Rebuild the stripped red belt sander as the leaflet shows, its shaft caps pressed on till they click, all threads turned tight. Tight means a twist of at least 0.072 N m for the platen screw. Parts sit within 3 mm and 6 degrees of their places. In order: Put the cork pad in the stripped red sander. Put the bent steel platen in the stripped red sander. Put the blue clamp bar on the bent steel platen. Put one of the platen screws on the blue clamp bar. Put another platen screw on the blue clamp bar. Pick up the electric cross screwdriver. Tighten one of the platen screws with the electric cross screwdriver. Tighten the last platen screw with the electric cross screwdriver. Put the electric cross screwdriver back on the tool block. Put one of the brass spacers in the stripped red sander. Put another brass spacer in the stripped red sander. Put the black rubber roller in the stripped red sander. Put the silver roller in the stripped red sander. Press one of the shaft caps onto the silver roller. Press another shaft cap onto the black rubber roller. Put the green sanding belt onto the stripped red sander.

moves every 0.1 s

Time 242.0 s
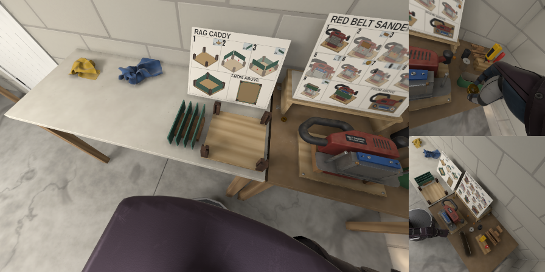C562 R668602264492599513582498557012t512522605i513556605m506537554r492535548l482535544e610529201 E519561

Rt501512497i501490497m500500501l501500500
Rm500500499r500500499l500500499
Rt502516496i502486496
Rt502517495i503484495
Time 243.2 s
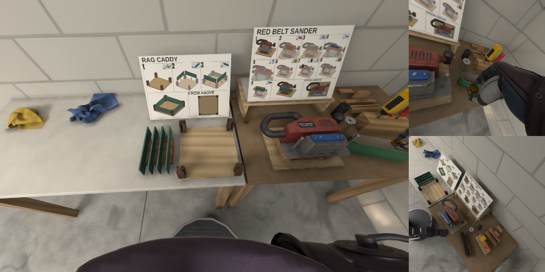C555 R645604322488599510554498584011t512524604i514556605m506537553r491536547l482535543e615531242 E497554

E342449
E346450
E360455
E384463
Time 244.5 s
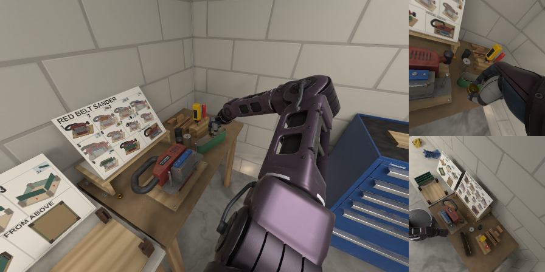C537 R510610398485599496463498593011t512524604i514556605m506537553r491536547l482535543e558537327 E442537

R467508498500491500500t503515496i501485496
R456511498500488500500
R455512498500488500500i501486496
R467513499501491500500t501512497i502488497
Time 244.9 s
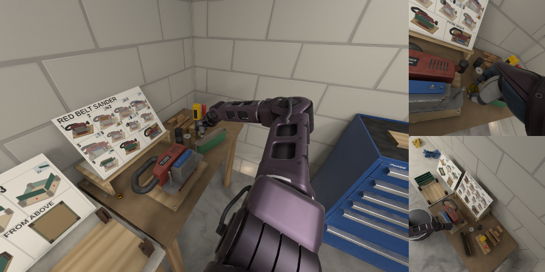C537 R493615397486599493448499585011t514524605i512556605m506537553r491536547l482535543e555550332 E442537

R483513499501495500500t500508498i502491498
R493510498t499506498i501493498
R497506498t499505499i501495499m500500501r500499501l501500501
R499503499t499504499i500496499m500500503r500499502l501500502
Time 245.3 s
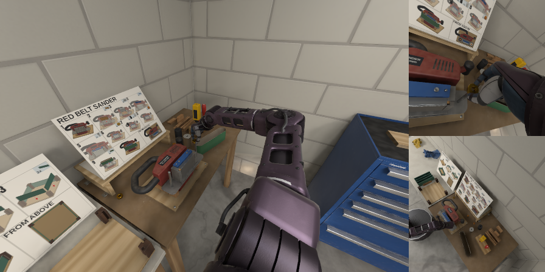C537 R490619398487599493446498584012t513522605i513556605m506537554r491536548l482535544e553560333 E442537

R500501499t500505499i501495499r500499503l501499502
Rt500506499
Ri501494499
Rt500507498
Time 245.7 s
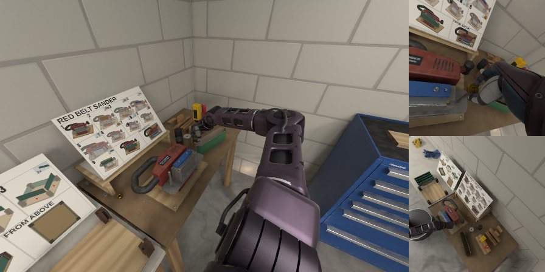C537 R490619398487599494446498584012t513523605i513556606m506537556r491535550l482534545e553560333 E442537

hold
Rt500505499
Ri500495499
R499500499i501493498
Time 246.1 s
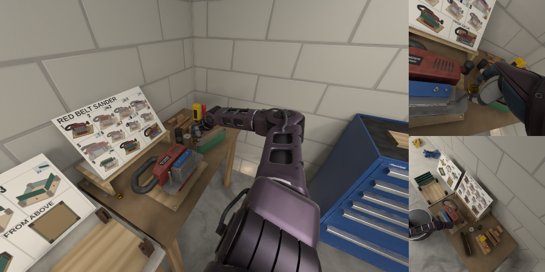C537 R490619398487599494446498584012t513522605i513557606m506537556r491535550l482534545e553560333 E442537

R500502499500500501500i501494498
R501504500499500502500t500504499i500496499m500499501l500500501
R502505500t501507499i500495499r500500501
R501505499t501511498i501491498r501500500
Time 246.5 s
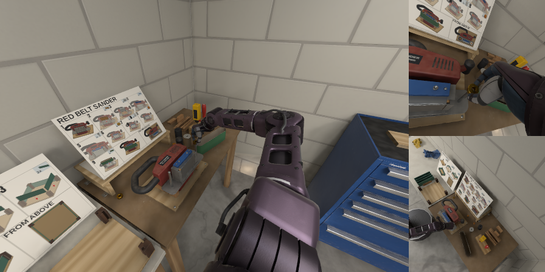C537 R491621398485599493446498584011t513523605i512556605m506536557r491535551l482534546e553561333 E442537

R499505498t501513497i502488497m500501498r500500498l500501498
R499505498t501510497i502490497m500500498
Rt500507498i501492498m500500498
Rt500505499i500494499m500500499
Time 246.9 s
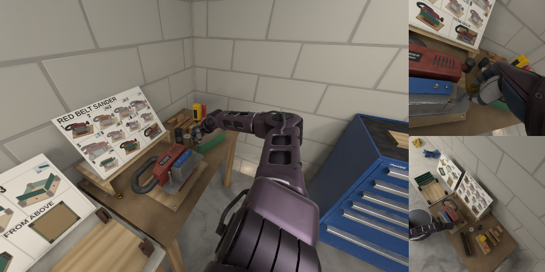C537 R491623398485599493446498584011t513523605i513556605m506537555r491535549l482535544e553562333 E442537

Rt500506499
Rt501508498i501492498
Rt500506499i501495499m500500501
R500502499497500504500t500504499i501496499m500500502r500500501l501499501
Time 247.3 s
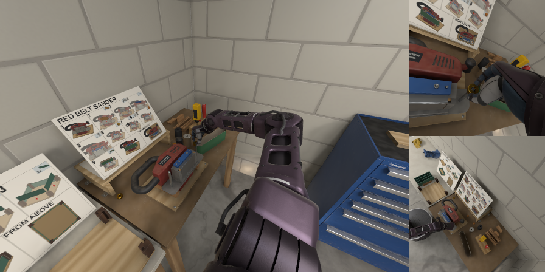C537 R491623398484598492446498584012t513522605i513556605m506537555r491535549l482535544e553562333 E442537

R501504499494501509500t500503499i500497499m500500503r500500502l501499502
R502505500492502513500r500500503
R502503501491502515500m499500503l500500502
R502502500491502516500t501508498i501493498
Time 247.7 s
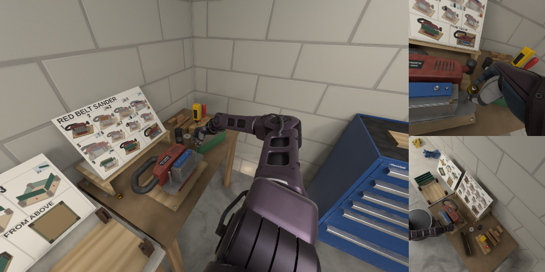C537 R491625398466592481448498585012t512522604i512557605m505537558r491535551l482534547e553564333 E442537

R502501500491503516500t501513497i502488497m500500499r500500499l500500499
R502501500490503516500t502519494i503482494r500500498
R502502500491502516500t502521493i503479493m500500497
R501512500494501512500i503481493r500501498l500501498
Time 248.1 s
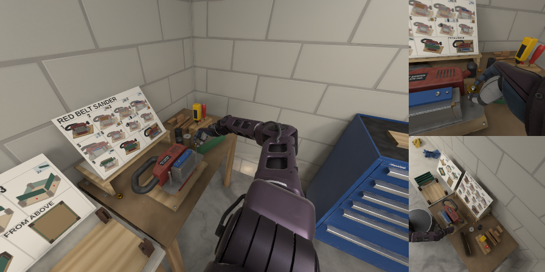C537 R491625398446579472451498587010t513523604i512555605m505537556r491535550l482534545e553570333 E442537

R500522499497501506500t502519494i503483494m500500498r500501498
R499530499t501516495i503485495m500500498
R499532499t500514496i502487496r500501498l500501499
R499531499500500500500t500513497i502488497m500501498
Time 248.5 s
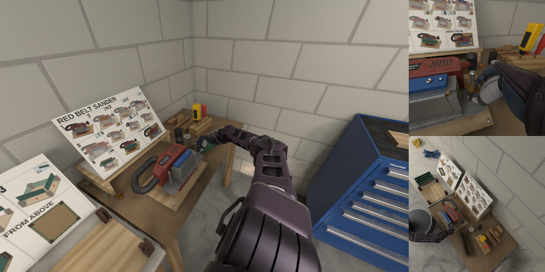C537 R491637398443577470452498588011t513523604i513555605m505537554r492536548l481535543e549582332 E442537

R500527499t500512497i501489497
R499519498t501512497i502490497
R499511498t501510498i501491498
R499505498t501508498i501493498
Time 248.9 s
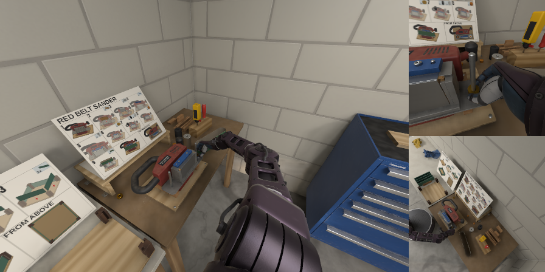C537 R491645398443577470452498588012t512523605i513556605m505538553r492537547l481535543e544589331 E442537

Rm500500501r500499501
Rt500506499i500494499m500500502l501499501
Rt500508498i501492498
Ri501493498
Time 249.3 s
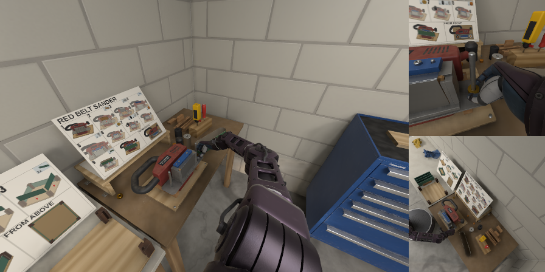C537 R491645398443577470452498588012t513523604i513556605m505538554r492536548l482534544e544589331 E442537

Rt500503499i501497499m500500499l500501500
Rt500499500i500501500
Rt500496500i500503500
Rt500496500i500504500l500500499
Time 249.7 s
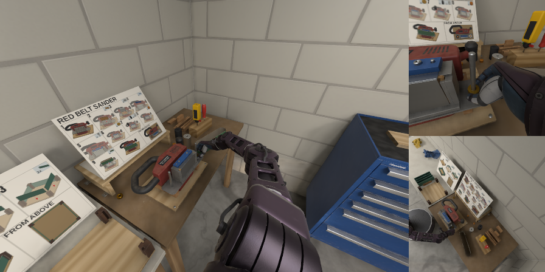C537 R491645398443577470452498588015t514521604i513558605m505538553r492536548l482535544e544589331 E442537

hold
Rt499497500i500501500
hold
R500497499
R500484499t498497500
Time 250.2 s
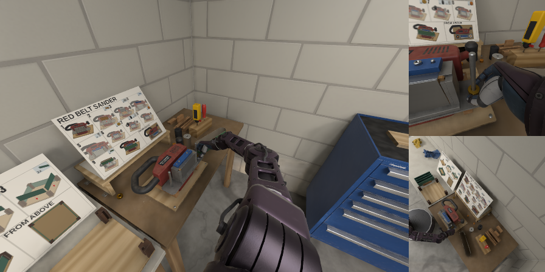C537 R491644398443577470452498588018t513518604i513560605m505538553r492535548l482535543e544589331 E442537

R500468499500499500500t499498500m500500501r500500501l500500501
R500457498500497500500t500499500m500499505r500499504l500499502
R498453498501494499500i500501500m500499506r500499503l500499502
R491451497502491497500m500499506l501498504
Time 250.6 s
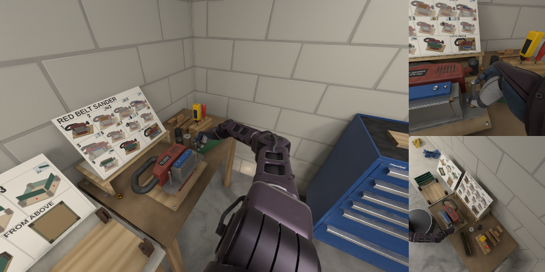C537 R491627398446578468447498585019t513517604i513561605m505536558r492535551l481534545e550579332 E442537

R481453494503490495500t500498500i500503500m500500504r500500502l500500503
R466467487503494493500m500500503l500500503
R452481482504500492500l500500502
R446490479505503492500r500500502
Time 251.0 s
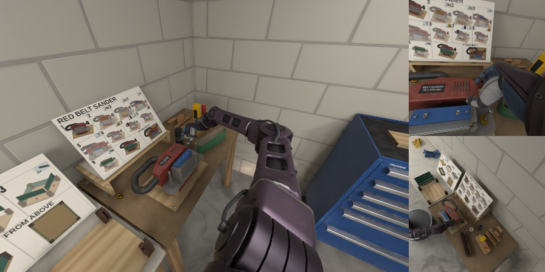C537 R476615393457585469442500581022t512515604i513563605m505536562r492535553l482533549e549571335 E442537

R445492479505505493500
R445494478505506493500l501500501
R445495476504507492500r500500501
R446497474504508492500
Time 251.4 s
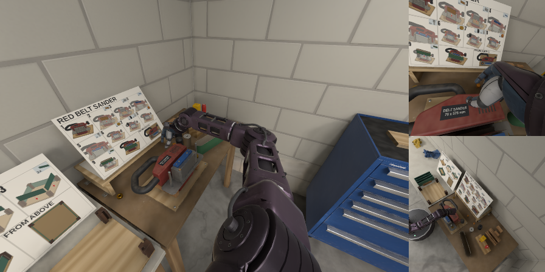C537 R453613384464591478449501586022t512515604i513563605m505536562r492534555l482533550e540576337 E442537

R448499472504510493500r500499501
R449502469504511494500
R450503468504512494500
R451504467503513494500l500499500e449515497
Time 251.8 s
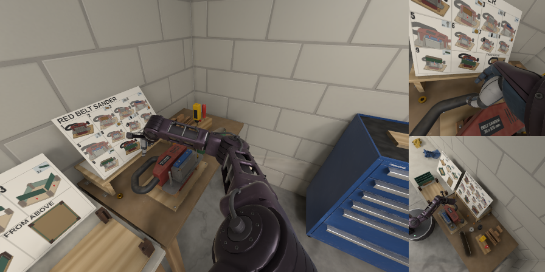C537 R433614372470595487463501593022t512515604i513563605m505536562r492534555l482533550e523584338 E442537

R451505466502513494500e445504497
R452505466502513494500e444493496
R453506466502512494500e443481495
R456513468502512493500e442472492
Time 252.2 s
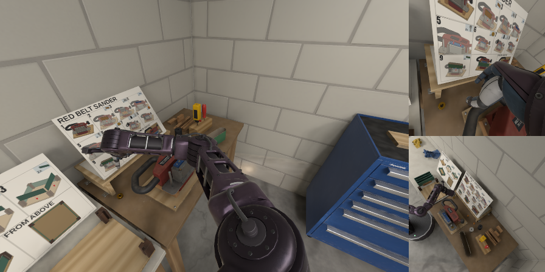C537 R413618358477597495480501598022t512515604i513563605m505536562r492533555l482532550e499582336 E442537

R461521472502512492500e442472486
R474532481501510492500e452482483
R486540489501508493500e466492483
R496545496501505494500e475502484
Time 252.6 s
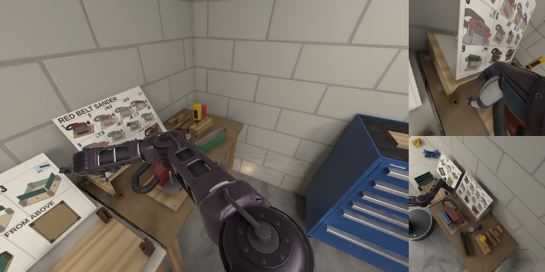C537 R404632352487599499494500600022t512515604i513563605m505536562r492533555l482532550e480574330 E442537

R500545498501503495500e479513484
R501542499500502497500e487518486
R501538498e490519488
R500531498e493516489
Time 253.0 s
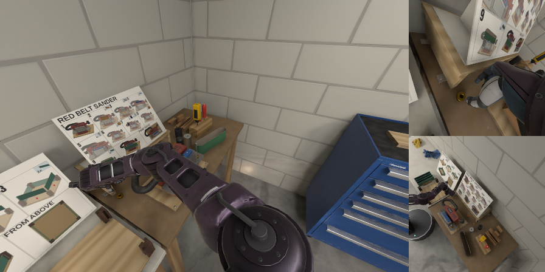C537 R404649352491600499496501600022t512515604i513563605m505536562r492533555l482532550e473580324 E442537

R500523498501500500500e495515490
R501515499
R501508499
R500504499500500500500
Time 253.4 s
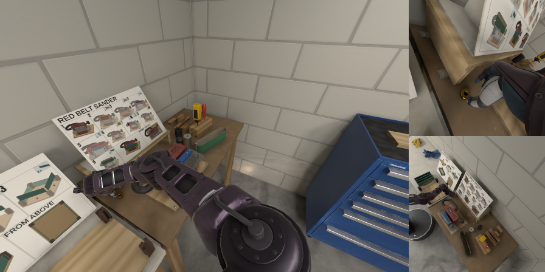C537 R404655352491600500497500600022t512515604i513563605m505536562r492533555l482532550e472584321 E442537

hold
R500500498
hold
hold
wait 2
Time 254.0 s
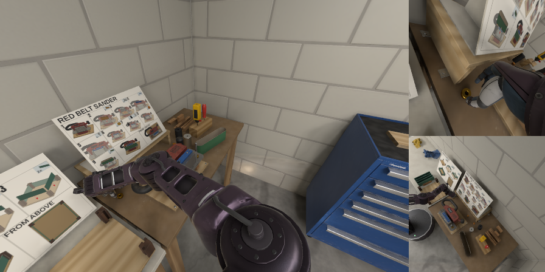C537 R404655352491600500497500600022t512515604i513563605m505536562r492533555l482532550e471585320 E442537

R501506500
R502513500
R501515499
R500513499
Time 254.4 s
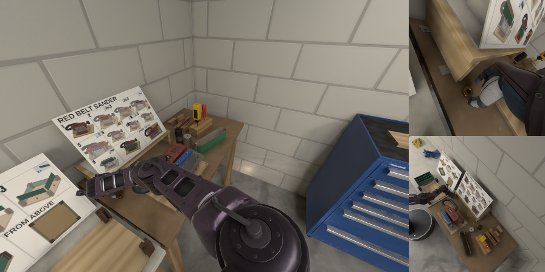C537 R404660352492600499497500600022t512515604i513563605m505536562r492533555l482532550e470587318 E442537

R500512499
R500510498
R500505499
hold
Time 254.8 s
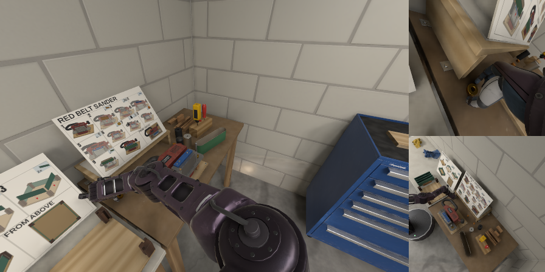C537 R404664352491600499497500600022t512515604i513563605m505536562r492533555l482532550e469590315 E442537

hold
Rt500505500i500496500
hold
Ri500496500
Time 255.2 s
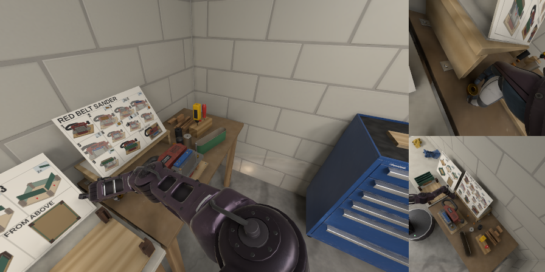C537 R404664352491600500497500600017t512519604i513560605m505536562r492533555l482532550e469590315 E442537

Rt500504500i500496500
Ri500496500
hold
Rt501516495i502484495m500500499r500501498l500501499
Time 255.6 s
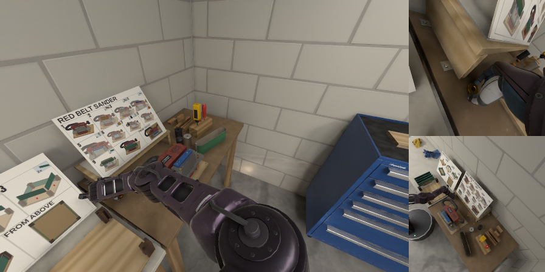C537 R404664352491600500497500600013t513521604i513557605m505536562r492533555l482532550e469590315 E442537

Rt503530488i505471487m500500497r500500497l500500498
Rt504535483i506466482l501500498
Rt504533485i506468484m500500497r500500498l501500498
Rt504532486i506469485m500500497r500500498l501501498
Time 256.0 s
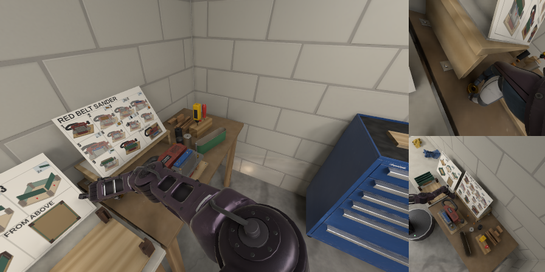C537 R404664352491600500497500600009t512524604i513555605m506536558r492534552l483533547e469590315 E442537

Rt504527489i504473488r500500498l500500498
Rt504522492i503479492m500500497r500500498l500500498
R500498499t503515496i502486496r500500498l500500498
R500492499t503510498i501491498m500500498r500500498
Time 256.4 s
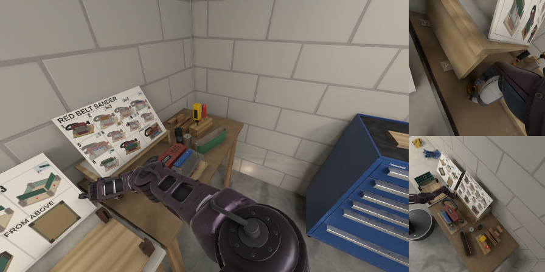C537 R404664352491600500497500600010t513523604i513555605m506537555r492534550l482533545e469590315 E442537

R500485499t501507498i501494498m500500498r500501498l500501498
R500479499t500505499i500495499m500501499l500501499
R501477499t500504499i500496499m500501500l500501500
R501485498t500507498i501492498m500500501r499501501
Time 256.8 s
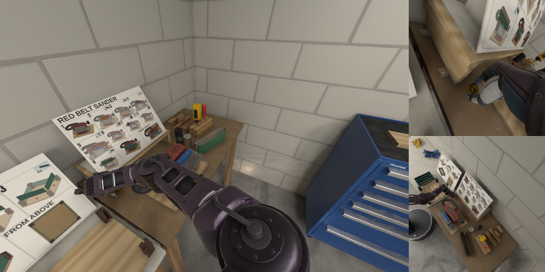C537 R404657352491600500497500600012t513522604i512556605m506537554r492534548l482534544e471586320 E442537

R500494499t501512497i502488497r499501500
Rt500513496i502487496m500500499l500500499
Rt501516495i503484495m500501499r500501499
R501496498r500501499l500501499
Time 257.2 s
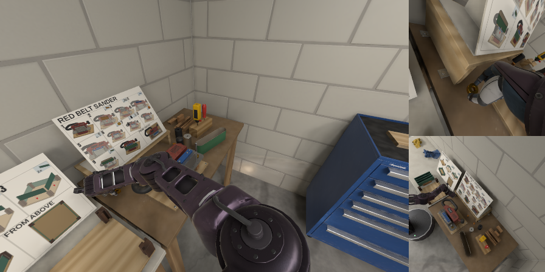C537 R404655352491600499497500600011t513523604i513556605m506537554r491536548l482534543e471585320 E442537

R501483499t502517495i503483495m500501499r500501499e502488507
R500468499i502482494e505479512
R500457499
R500453499500498501500i502484494e509471516
